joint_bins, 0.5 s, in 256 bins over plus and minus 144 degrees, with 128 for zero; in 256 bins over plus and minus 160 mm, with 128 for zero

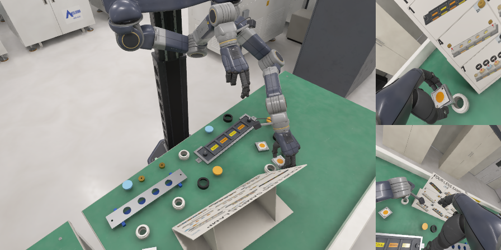R joints -85 72 46 96 -73 -97 3, 420 83 377, 0 0 -100, 100 0 0, 96, tips 15 -12 123, 23 106 124, 6 106 125, -10 41 66, -21 39 59. L joints 44 51 -80 76 27 -57 39, 606 216 82, 1 0 -100, -100 -5 -1, 45, tips 15 -18 124, 24 -77 125, 6 -77 125, -10 -42 56, -22 -41 51. Torso joints 658. Base. Camera 1013 -328 906, -65 24 -72, 38 93 -3

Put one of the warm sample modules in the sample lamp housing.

128 128 128 128 128 128 128 255 128 128 128 128 128 128 128 128 128 128 128 128 128 128 128 136 117 118 148 111 114 143 79 128 127 128 128 128 128 128 128 128 127 127 127 128 128 128 128 128 128 128
